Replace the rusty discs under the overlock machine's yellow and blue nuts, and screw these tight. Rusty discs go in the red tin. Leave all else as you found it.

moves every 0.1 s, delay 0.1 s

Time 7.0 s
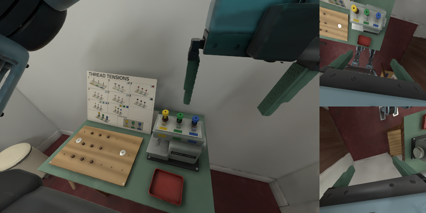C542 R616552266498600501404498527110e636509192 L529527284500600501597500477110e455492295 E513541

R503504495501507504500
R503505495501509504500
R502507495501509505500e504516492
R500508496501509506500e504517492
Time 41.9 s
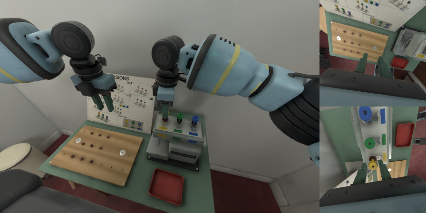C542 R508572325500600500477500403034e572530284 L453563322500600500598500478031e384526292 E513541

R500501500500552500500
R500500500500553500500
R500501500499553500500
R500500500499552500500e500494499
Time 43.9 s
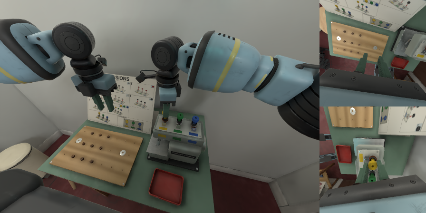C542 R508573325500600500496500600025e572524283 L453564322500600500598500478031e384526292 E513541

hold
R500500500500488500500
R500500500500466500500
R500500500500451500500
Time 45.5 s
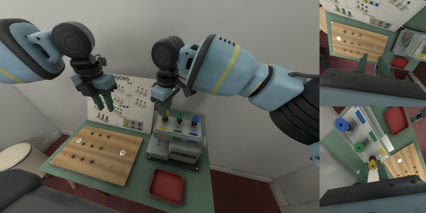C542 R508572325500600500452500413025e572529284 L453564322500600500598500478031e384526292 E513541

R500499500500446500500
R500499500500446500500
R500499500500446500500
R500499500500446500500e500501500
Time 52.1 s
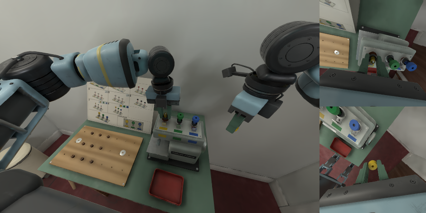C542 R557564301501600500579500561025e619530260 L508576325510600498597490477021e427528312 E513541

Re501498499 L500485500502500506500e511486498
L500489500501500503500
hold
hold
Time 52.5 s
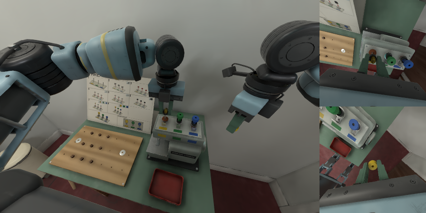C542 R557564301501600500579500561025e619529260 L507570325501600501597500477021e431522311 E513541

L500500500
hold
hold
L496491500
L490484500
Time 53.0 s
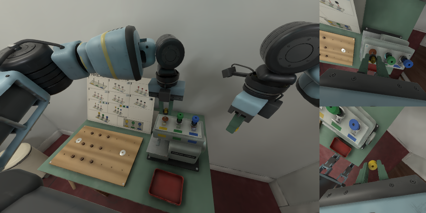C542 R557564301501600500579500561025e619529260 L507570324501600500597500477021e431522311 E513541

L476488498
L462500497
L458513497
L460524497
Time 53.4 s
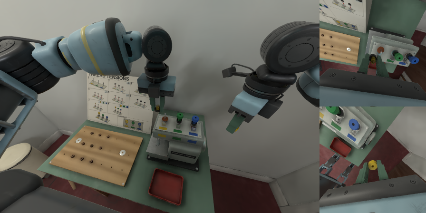C542 R557564301501600500579500561025e619529260 L497566324501600501597500477021e422521309 E513541

L464530497e465514492
L465533497
L466534497
L466534497
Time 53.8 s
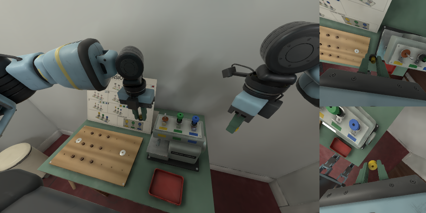C542 R557564301501600500579500561025e619529260 L481578323501600501597500477021e405528306 E513541

L466533498
L466534497
L466534497
L466533497e473512481
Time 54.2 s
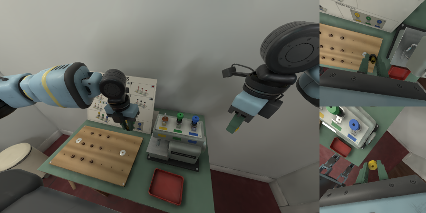C542 R557564301501600500579500561025e619529260 L466594321501600501597500477021e391537299 E513541

L465534497e475509480
L466533498e476512479
L469530498e480511481
L474526498e483509483
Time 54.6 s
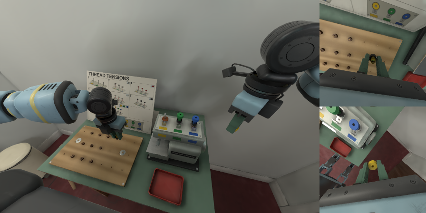C542 R557564301501600500579500561025e619529260 L450609320500600501597500477021e380542290 E513541

L483520498e491506490
L491513499e496504495
L496510500
L499509500
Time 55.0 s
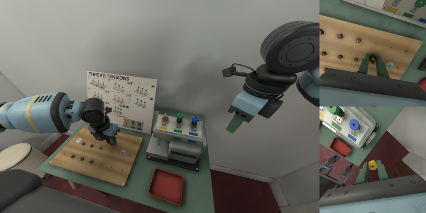C542 R557564301501600500579500561025e619529260 L442618320500600501597500477021e375545285 E513541

L500508500
L500507500
L500505500
hold
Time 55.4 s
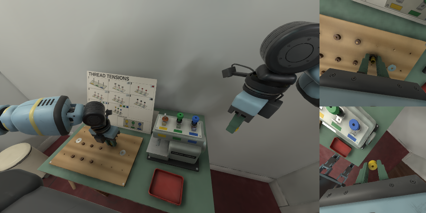C542 R557564301501600500579500561025e619529260 L442621320500600501597500477021e375547285 E513541

L500500500
hold
hold
L500500500500500500511
hold
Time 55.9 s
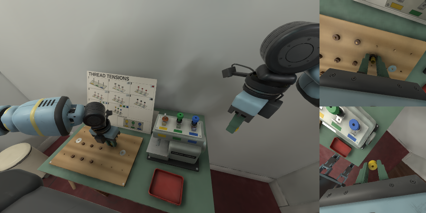C542 R557564301501600500579500561025e619529260 L442622320500600501597500477024e375547285 E513541

hold
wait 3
L500491500500500500503
L501481500
L503475501
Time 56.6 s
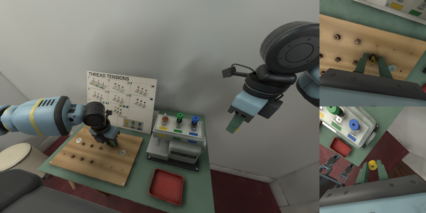C542 R557564301501600500579500561025e619529260 L442620319500600501597500477035e375546285 E513541

L508472501
L519470502
L530469502499499500500e519487520
L537468503499495499500e524485523
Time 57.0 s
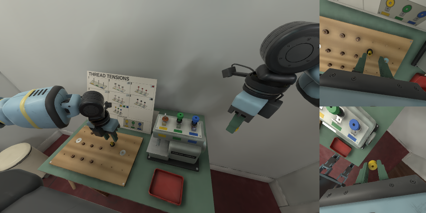C542 R557564301501600500579500561025e619529260 L446608320501600501597500477035e377543287 E513541

L539467503500492497500e525486521
L539467503500491497500e524487519
L540468503500490497500e527486519
L540468503500490496500e528484517
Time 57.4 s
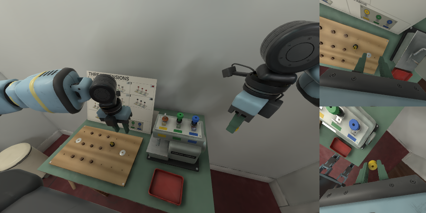C542 R557564301501600499579500561025e619529260 L463594321504600501599496487035e388537297 E513541

L540467504500490496500
L539467504500491496500
L539468503500491497500
L541470503500491497500
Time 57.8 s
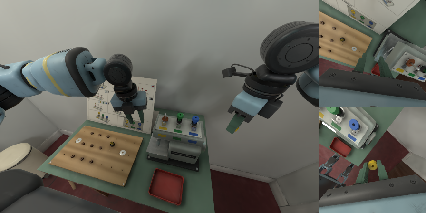C542 R557564301501600499579500561025e619529260 L480579323509600501600491502035e401530304 E513541

L543473503500491496500
L542483504500494497500e535486508
L540494503500497499500
L529506502
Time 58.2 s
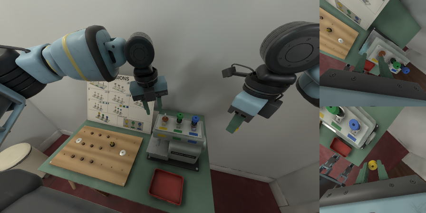C542 R557564301501600500579500561025e619529260 L499568324513599502598487515035e416523309 E513541

L516515501
L505519501
L501520500
L499519500
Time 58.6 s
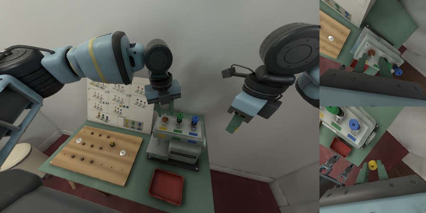C542 R557564301501600500579500561025e619530260 L508573325513599502598487516035e424525311 E513541

L500517500
L500510500
hold
hold
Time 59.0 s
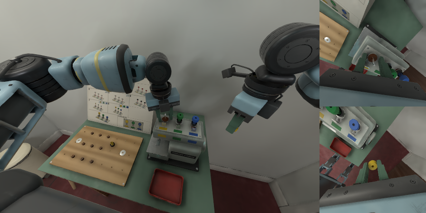C542 R557564301501600500579500561025e619530260 L508580325513599503598486516035e424529311 E513541

hold
hold
L500500500500500500487
hold
hold
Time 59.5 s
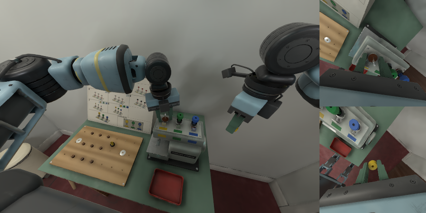C542 R557564301501600500579500561025e619530260 L508580325513599503598486516027e424529311 E513541

hold
L500497500
L500493500
L500489500
L500488500
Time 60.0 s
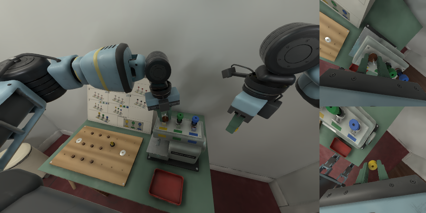C542 R557564301501600500579500561025e619530260 L507579325513599503598486516025e424528311 E513541

L501491500
hold
hold
hold
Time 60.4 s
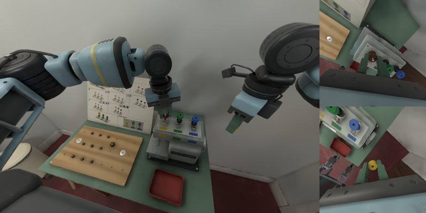C542 R557564301501600500579500561025e619530260 L508575325513599503598486515025e424527311 E513541

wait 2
L500491500
L500482499e499487497
L499479492e499487497
L499481483500501500500e498489497
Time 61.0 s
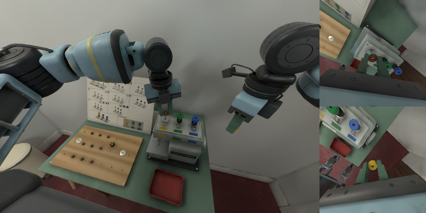C542 R557564301501600499579500561025e619529260 L507570324514599503598486516025e424524310 E513541

L499490470500505501500
L498503459500508503500
L497519459500509504500
L497531464500510504500
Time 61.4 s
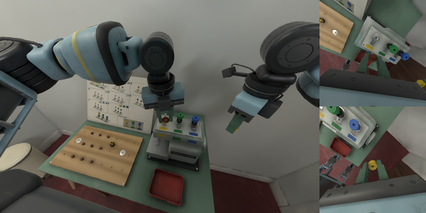C542 R557564301501600500579500561025e619529260 L507568310511599502599489507025e424521310 E513541

L498538470500510503500e506513504
L498541473500509503500e508513504
L497542474499509504500
L498542474499510504500
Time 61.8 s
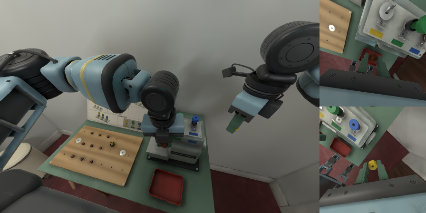C542 R557564301501600500579500561025e619529260 L506585297506600501600494493025e426526311 E513541

L498542474500510503500
L498542474500509503500
L498540475500506502500
L499536478500503501500e515519501
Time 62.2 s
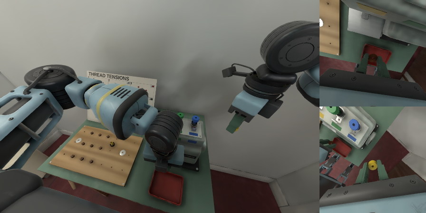C542 R557564301501600500579500561025e619529260 L505604285501600500598499479025e433536313 E513541

L499528483e512514500
L499519488
L499509494
L500503498
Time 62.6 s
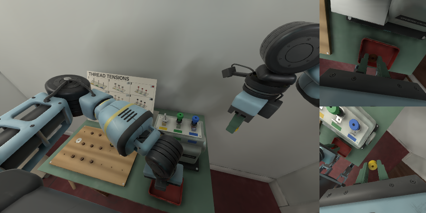C542 R557564301501600500579500561025e619529260 L505615279500600501597500477025e438543314 E513541

L500500500
hold
hold
hold
L500508501
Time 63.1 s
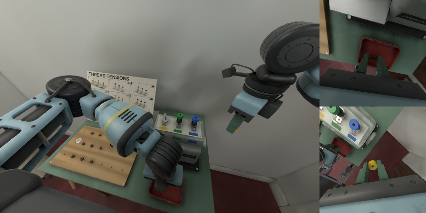C542 R557564301501600500579500561025e619529260 L505615278500600501597500477025e438543314 E513541

L500516501
L500519501
L499517500
L499510500
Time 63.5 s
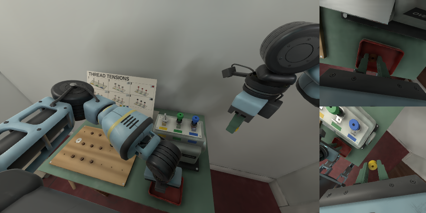C542 R557564301501600500579500561025e619529260 L505622279500600500597500478025e438547313 E513541

L500503500
hold
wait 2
L500500500500501500510
hold
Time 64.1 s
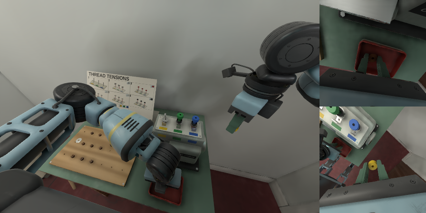C542 R557564301501600500579500561025e619529260 L505623279500600501597500478025e438549313 E513541

hold
hold
hold
hold
L500490500
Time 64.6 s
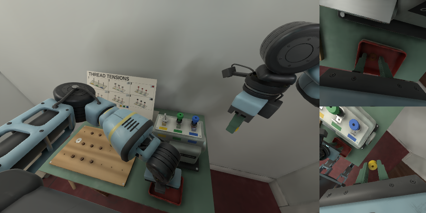C542 R557564301501600500579500561025e619529260 L505623279500600501597500477035e439549313 E513541

L499480500
L496475502500501500500e493481501
L492475506500504500500
L483484512500510500500
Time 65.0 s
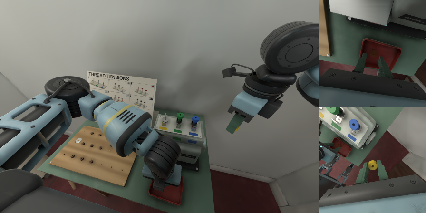C542 R557564301501600500579500561025e619529260 L503615280500600501597500475035e437544314 E513541

L474494517500515500500
L470499519500517500500
L469501519500518500500
L470501520500517500500
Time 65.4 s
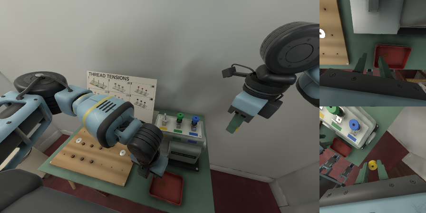C542 R557564301501600500579500561025e619529260 L492612287501600501589500454035e423540312 E513541

L470501520500517500500e463494489
L470501520500517500500e465494487
L469501520500517501500e465497486
L469501520500518501500e467498485
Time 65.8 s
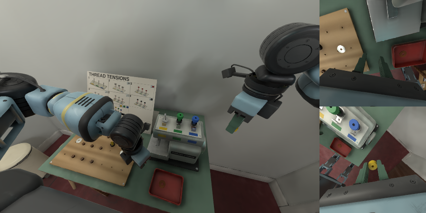C542 R557565301501600500579500561025e619530260 L479613296501600501574500433035e406539307 E513541

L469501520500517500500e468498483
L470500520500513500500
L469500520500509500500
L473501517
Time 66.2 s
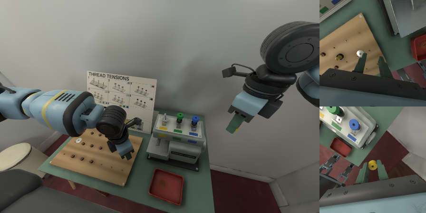C542 R557564301501600500579500561025e619529260 L465612304501600500557500418035e392537300 E513541

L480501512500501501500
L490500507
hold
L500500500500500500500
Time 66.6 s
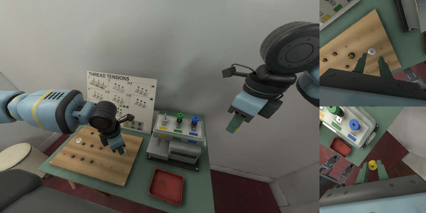C542 R557564301501600500579500561025e619529260 L458613309500600500555500416035e384538294 E513541

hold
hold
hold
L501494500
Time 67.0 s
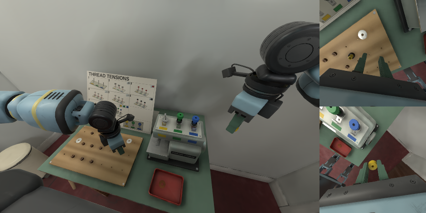C542 R557564301501600500579500561025e619529260 L458613309500600500555500416035e384538294 E513541

L501486500
L500479500
L500476501e497488497
L500479500e499488498
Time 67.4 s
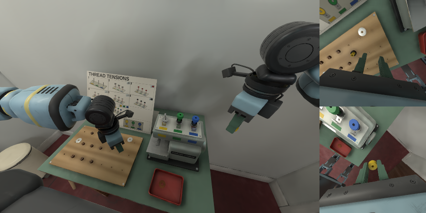C542 R557564301501600500579500561025e619529260 L458606309500600500555500416035e384536293 E513541

L500485500
L500492500
hold
hold
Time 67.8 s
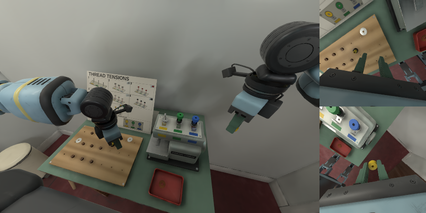C542 R557564301501600500579500561025e619529260 L458600309500600500555500416035e383532293 E513541

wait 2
L502504506500493500500
L504508512500487500500
L504510514500484500500
L504510514500483500500
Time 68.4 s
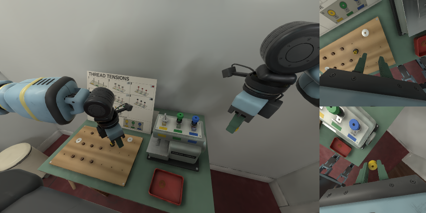C542 R557564301501600500579500561025e619529260 L459602312500600500563500422035e385533294 E513541

L504510514500483500500
L505510514500483500500
L505509514501483500500e508502506
L504509514501483500500e509500506
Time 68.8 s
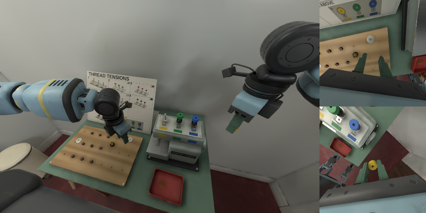C542 R557564301501600500579500561025e619529260 L460606318500600500581499441035e388535297 E513541

L504510514500483500500
L504510514500484500500
L504509514500484500500
L504508512500486500500
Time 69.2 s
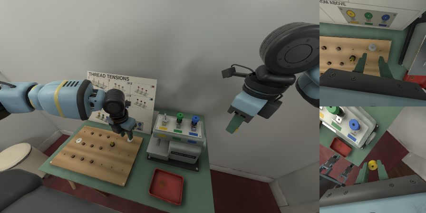C542 R557564301501600500579500561025e619529260 L462611324500600500593500464035e392536300 E513541

L503505506501492500500
hold
L499500500500500500500
L499500500
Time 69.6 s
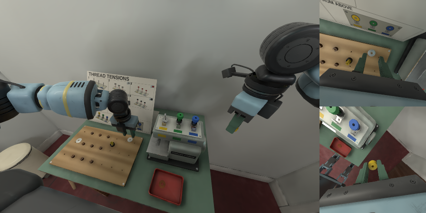C542 R557564301501600500579500561025e619529260 L464613327500600501597500477035e394538301 E513541

L500500500
hold
hold
L499507500
L499515501
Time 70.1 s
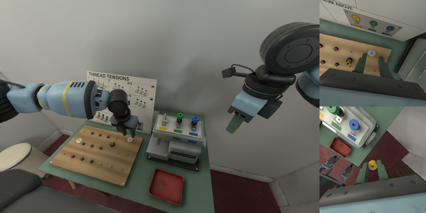C542 R557564301501600500579500561025e619529260 L463613327500600500597500477035e394538301 E513541

L499518501
L499516501
L500513500
L500510500e503500502
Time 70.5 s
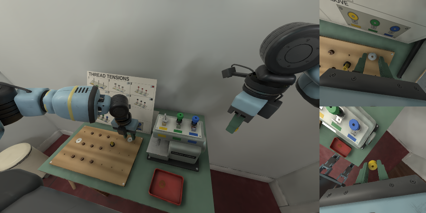C542 R557564301501600500579500561025e619529260 L463620328500600500597500477035e394541301 E513541

L500506500e501499501
hold
hold
hold
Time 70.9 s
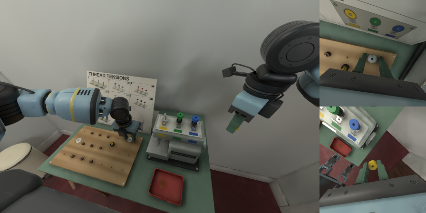C542 R557564301501600500579500561025e619529260 L463622328500600500597500477035e395541302 E513541

hold
L500501500500500500487
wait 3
L500498500
L500494500
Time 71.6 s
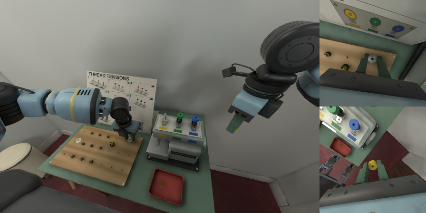C542 R557564301501600500579500561025e619529260 L463622328500600500597500477027e395541302 E513541

L500491501
L500490500
L500492500
hold
